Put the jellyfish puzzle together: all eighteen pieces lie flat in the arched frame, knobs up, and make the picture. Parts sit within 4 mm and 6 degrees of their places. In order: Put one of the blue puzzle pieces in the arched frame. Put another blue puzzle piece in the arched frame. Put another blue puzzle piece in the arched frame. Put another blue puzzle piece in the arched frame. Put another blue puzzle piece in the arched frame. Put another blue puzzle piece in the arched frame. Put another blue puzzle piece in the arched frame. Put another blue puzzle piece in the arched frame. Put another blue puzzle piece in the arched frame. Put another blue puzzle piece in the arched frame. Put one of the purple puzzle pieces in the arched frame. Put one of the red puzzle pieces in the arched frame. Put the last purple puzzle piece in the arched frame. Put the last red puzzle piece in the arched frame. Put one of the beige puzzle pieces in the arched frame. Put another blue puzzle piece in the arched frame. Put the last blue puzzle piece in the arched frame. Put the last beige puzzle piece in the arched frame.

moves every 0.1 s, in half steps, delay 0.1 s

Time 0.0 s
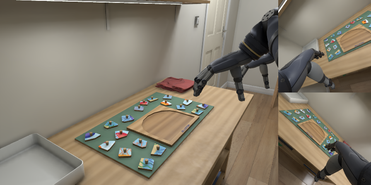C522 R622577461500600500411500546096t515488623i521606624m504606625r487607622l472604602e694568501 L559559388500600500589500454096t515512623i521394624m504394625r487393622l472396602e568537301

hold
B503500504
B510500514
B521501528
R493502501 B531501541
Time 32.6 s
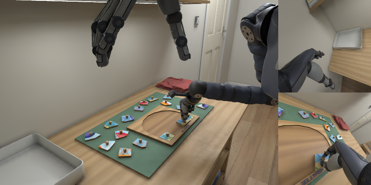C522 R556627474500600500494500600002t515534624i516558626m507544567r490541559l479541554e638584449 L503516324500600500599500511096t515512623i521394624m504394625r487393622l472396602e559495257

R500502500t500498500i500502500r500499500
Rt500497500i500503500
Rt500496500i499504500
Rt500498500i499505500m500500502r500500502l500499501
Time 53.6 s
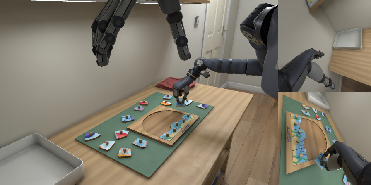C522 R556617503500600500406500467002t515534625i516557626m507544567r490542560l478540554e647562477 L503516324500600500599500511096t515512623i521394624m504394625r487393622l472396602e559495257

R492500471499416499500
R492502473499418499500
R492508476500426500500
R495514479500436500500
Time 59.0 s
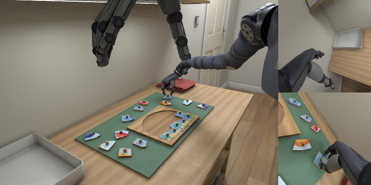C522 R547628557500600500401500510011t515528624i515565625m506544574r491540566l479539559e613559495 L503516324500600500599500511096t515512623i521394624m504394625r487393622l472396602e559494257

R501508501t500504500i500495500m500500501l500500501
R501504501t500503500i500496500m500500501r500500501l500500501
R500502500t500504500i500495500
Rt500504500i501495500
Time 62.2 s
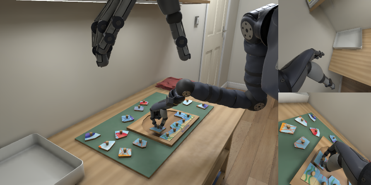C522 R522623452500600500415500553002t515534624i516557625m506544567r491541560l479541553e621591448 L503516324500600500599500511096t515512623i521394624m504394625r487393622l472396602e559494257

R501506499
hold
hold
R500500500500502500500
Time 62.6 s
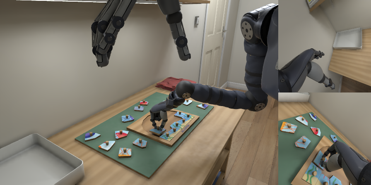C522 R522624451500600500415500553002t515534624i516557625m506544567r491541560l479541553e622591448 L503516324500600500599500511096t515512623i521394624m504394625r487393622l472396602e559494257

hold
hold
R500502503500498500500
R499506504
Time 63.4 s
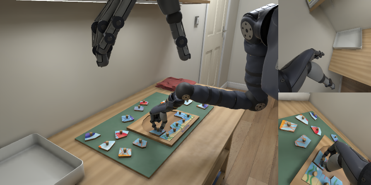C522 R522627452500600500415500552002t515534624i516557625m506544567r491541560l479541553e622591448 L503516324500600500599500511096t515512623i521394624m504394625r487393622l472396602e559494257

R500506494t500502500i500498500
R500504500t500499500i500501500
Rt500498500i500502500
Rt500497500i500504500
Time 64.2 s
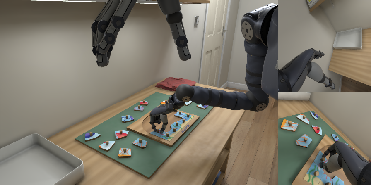C522 R522627451500600500415500553008t515530624i516561626m506544567r491541560l479541553e623591448 L503516324500600500599500511096t515512623i521394624m504394625r487393622l472396602e559494257

R500488500t500498500i499508499m500499503r500500502l500499502
R499476501i499505500m500500505r499500503l500500503
R490466507500502500500t500498500i500502500m500500505r499500504
R481464518500506500500i500499500m500501503l500500503
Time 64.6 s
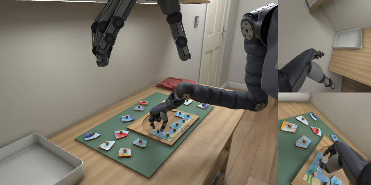C522 R521623452500600500415500553013t515528624i515568625m506543571r490541562l479541556e621591448 L503516324500600500599500511096t515512623i521394624m504394625r487393622l472396602e559494257

R465474536500510500500m500500502r500500502e453504519
R447486552500512500500m500500502r500500502
R432494568500516500500l500499501
R424498577500520500500
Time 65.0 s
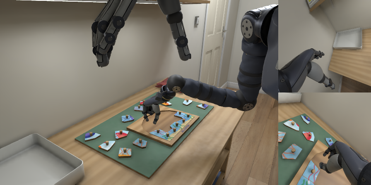C522 R510619462500600500421500561013t515528624i515567625m507543574r490541565l478540558e608592452 L503516324500600500599500511096t515512623i521394624m504394625r487393622l472396602e559494257

R421498580500520500500r500499501
R421498580500520500500l501500501
R428500573500520500500
R438502562501518501500l501500501
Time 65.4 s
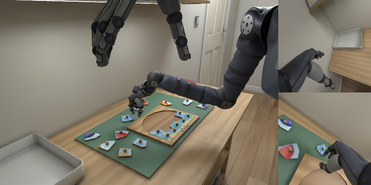C522 R493619479501600499431501572013t515528624i515567625m507543574r490540566l479539559e588590455 L503516324500600500599500511096t515512623i521394624m504394625r487393622l472396602e559494257

R452510546501512501500
R467518533501508501500
R482520519
R492516509501502501500
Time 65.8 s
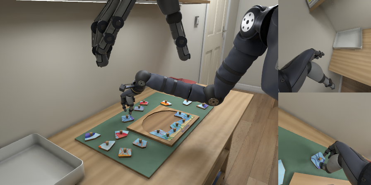C522 R486622487501600499436501577013t515528624i515567625m507543574r490540566l479539560e580588456 L503516324500600500599500511096t515512623i521394624m504394625r487393622l472396602e559494257

R496512504
hold
hold
R501500499
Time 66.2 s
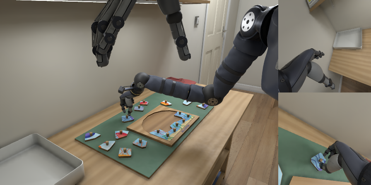C522 R485624488500600500436500577013t515528624i515567625m507543574r490540566l479539560e580588456 L503516324500600500599500511096t515512623i521394624m504394625r487393622l472396602e559494257

hold
hold
R500512500i500501500
R501524499t500505499i500496499m500500499r500501499l500500499
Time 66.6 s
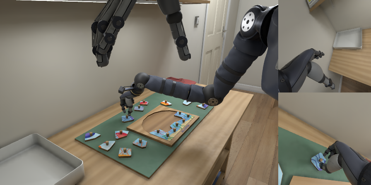C522 R485625488500600500436500577013t515528624i515567625m507543574r490540566l479539560e580588456 L503516324500600500599500511096t515512623i521394624m504394625r487393622l472396602e559494257

R501522499t500501500i500498500m499500500r500501500l500499500
R500516500t500503500i500498500r500500499
R500508500i500500501m500500501r500500501
R500504500t500504500i500497500
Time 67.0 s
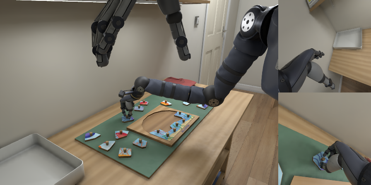C522 R485629488500600500436500577009t515530624i515565625m506543574r490540566l479539560e580588455 L503516324500600500599500511096t515512623i521394624m504394625r487393622l472396602e559494257

Rt500504500i500496500l500501500
Rt500504500i500495500
Rt500504500i500496500
Rt500504500i501495500
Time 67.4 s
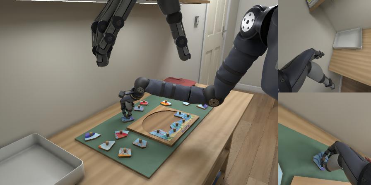C522 R485629488500600500436500577003t515534624i515561626m506543574r490540566l478539560e580588455 L503516324500600500599500511096t515512623i521394624m504394625r487393622l472396602e559494257

Rt500499500i501495500
Rt500503499i500496499m500500499r500500499
R500498500t501506498i501495498m500500497r500500497l501500497
R500488500
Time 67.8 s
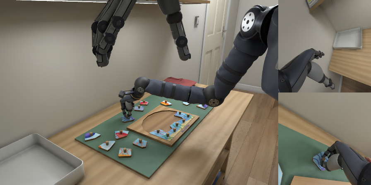C522 R485629488500600500436500577002t515534625i516559626m506543573r490540565l479539559e580588455 L503516324500600500599500511096t515512623i521394624m504394625r487393622l472396602e559494257

R503474500t501509498i501494498m500500497r500500497
R508464500500492500500t500508498m500500497r500500497l500500498
R518464498500482500500t500507498m500500497r500500497l500500498
R534468499500466500500e550494543
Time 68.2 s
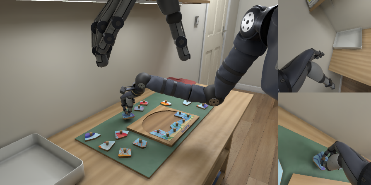C522 R487622487500600500432500573001t515536624i516559625m507544569r490540562l479540556e583588457 L503516324500600500599500511096t515512623i521394624m504394625r487393622l472396602e559494257

R550472499500450500500m500500497r500501498l500501498
R565478497500436500500
R575484495499426499500
R578492495499422499500
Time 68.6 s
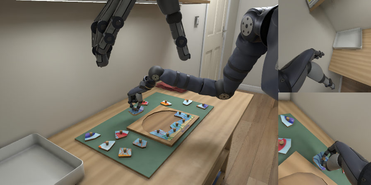C522 R500617487500600501406500535001t515536624i516559625m507544567r490541560l478540554e602583471 L503516324500600500599500511096t515512623i521394624m504394625r487393622l472396602e559495257

R578496495497420500500
R578500495497420500500
R578500495499422501500e562438548
R578500495500422500500e548448536
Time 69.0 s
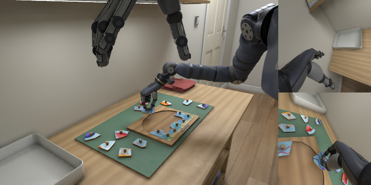C522 R517617485500600501403500477001t515536624i516559625m507544567r490541560l478541554e619570485 L503516324500600500599500511096t515512623i521394624m504394625r487393622l472396602e559494257

R576500497499422499500e532454530
R578500498499422499500e522462523
R576502497499422499500
R571508497499428499500
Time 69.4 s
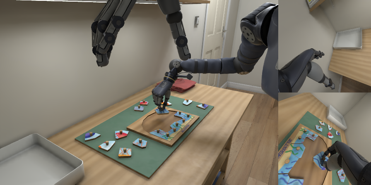C522 R534617484500600501432501426001t515536624i516559625m507544567r490541560l478541554e625561490 L503516324500600500599500511096t515512623i521394624m504394625r487393622l472396602e559494257

R561516499499438499500
R547522499499452499500
R534524499499466499500t502506498r500501499
R520522499499480499500
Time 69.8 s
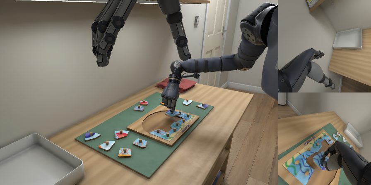C522 R544621484500600500464500407001t515536624i516559625m507544567r490541559l478541554e625559492 L503516324500600500599500511096t515512623i521394624m504394625r487393622l472396602e559494257

R511516500499490499500
R503510500
R500506500
hold
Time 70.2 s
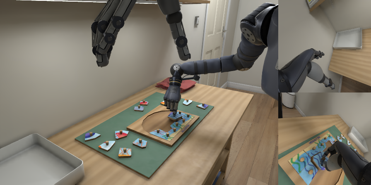C522 R546624484500600499468500405001t516535624i516559625m507544567r490542559l478541554e624559492 L503516324500600500599500511096t515512623i521394624m504394625r487393622l472396602e559494257

hold
hold
R503504500500498500500
R503508500500496500500
R501510499
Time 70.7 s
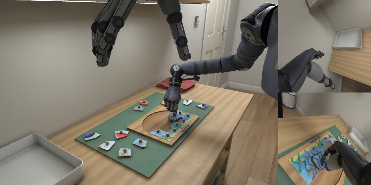C522 R546625484500600499469500405001t516535624i516559625m507544567r490542559l478541554e624559492 L503516324500600500599500511096t515512623i521394624m504394625r487393622l472396602e559494257

R500512500
R504512498
R506508497t500505499i501495499
R504506498t500502500i500498500
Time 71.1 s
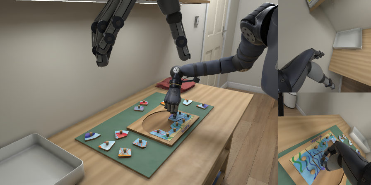C522 R547627484500600499470500405001t516535624i516559626m507544567r490542559l478541554e624560491 L503516324500600500599500511096t515512623i521394624m504394625r487393622l472396602e559494257

Rt500499500i500501500
Rt500498500i499502500
Rt500497500i499504500
Rt500497500
hold
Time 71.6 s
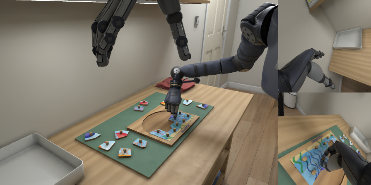C522 R547627484500600499470500405005t515533625i515561626m507544567r490542559l478541554e624560491 L503516324500600500599500511096t515512623i521394624m504394625r487393622l472396602e559494257

R500502500i500503500
R500500500t500498500i500505500
R500488500t500496500i500507500m500500502r500500502l500500502
R499476501t500496500r500500503l500500503
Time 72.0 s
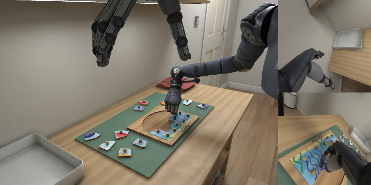C522 R547627484500600500470500405010t515530624i515566626m507544567r490542559l478541554e624560491 L503516324500600500599500511096t515512623i521394624m504394625r487393622l472396602e559494257

R489466506501506501500i500501500m500500502r500501504
R477464517501514501500m500500502r500500502
R455474532500526500500i500498500m500500502r500500502l500500502
R434484545500536500500m500500502
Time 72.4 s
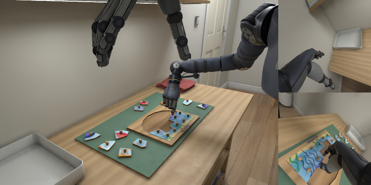C522 R541620488500600500459500409013t515527624i516567626m507543570r490542563l478540557e623559493 L503516324500600500599500511096t515512623i521394624m504394625r487393622l472396602e559494257

R418494560500546500500m500500502r500500502
R404498569500556500500m500500502r500499501l500499501
R398500572500558500500m500500502
R401500572501558501500m499500502r500499501
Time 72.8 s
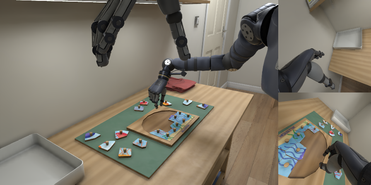C522 R521619502501600499428500431013t515527624i516567626m507543572r490541565l478540559e609560494 L503516324500600500599500511096t515512623i521394624m504394625r487393622l472396602e559494257

R409498566501554501500m499500502l501500501
R422500556501546501500l501500501
R440510542504534501500r500499501
R459520530503524500500
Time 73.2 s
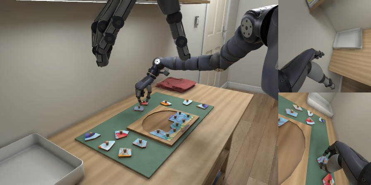C522 R504620514501600500409500459013t515527624i516567626m506543574r490541566l479539560e596561494 L503516324500600500599500511096t515512623i521394624m504394625r487393622l472396602e559494257

R475522518501516501500
R488518508501508501500
R496512502
R499506501
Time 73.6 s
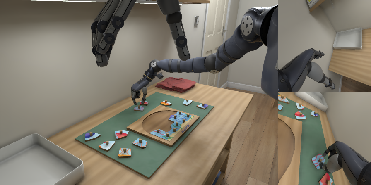C522 R501624517500600500406500467013t515527624i516567626m506543574r490540566l479539560e591562493 L503516324500600500599500511096t515512623i521394624m504394625r487393622l472396602e559494257

hold
hold
hold
R501512499t500501500
R500524500i500499500
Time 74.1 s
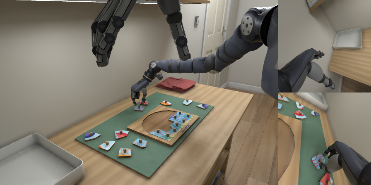C522 R501624517500600500406500466013t515527624i516567626m506543574r490540566l479539560e591563492 L503516324500600500599500511096t515512623i521394624m504394625r487393622l472396602e559494257

R500522500t500505499i500495499m500500499r500500499l500500499
R500514500t500503500i500497500m500500501r499500500l500499500
R500508500t500504500i500495500
R500504500t500503500
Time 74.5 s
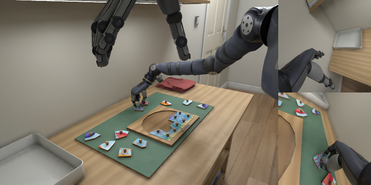C522 R501629517500600500406500466008t515531624i516564625m506543574r490540566l479539559e590564491 L503516324500600500599500511096t515512623i521394624m504394625r487393622l472396602e559494257

Rt499504500i500495500
Rt499504500i500495500
Ri501495500
Rt500501499i500498499
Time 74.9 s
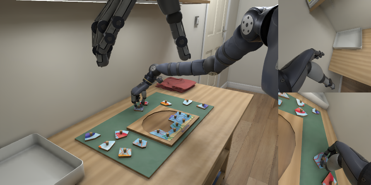C522 R500629517500600500406500466003t515534624i516559626m506543574r490540566l478539560e590564491 L503516324500600500599500511096t515512623i521394624m504394625r487393622l472396602e559494257

R501498501t501505498i501494498m500500498r500501498l500501498
R501488501m500500497r501500497l501500497
R501476499t501506499l501500497
R505466488500504500500m500500497r500500497l501501497e526484516
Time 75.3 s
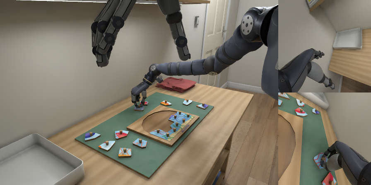C522 R501627517500600500406500466002t515534624i516558625m506543572r490540564l479539558e591563492 L503516324500600500599500511096t515512623i521394624m504394625r487393622l472396602e559494257

R513464477500508500500m500500497r500500497l500501498
R524466456500512500500m500500497l500501498
R534472436500518500500m500500497r500501498l500501498
R544480416500522500500
